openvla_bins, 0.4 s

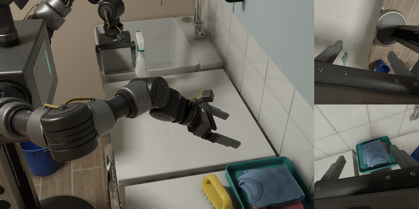R 201 69 1079, 87 33 38, 11 61 -79, 110. L -145 -143 1416, 5 87 49, -98 13 -13, 110. Base. Camera 995, -3 -80 -61

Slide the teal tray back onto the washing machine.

done
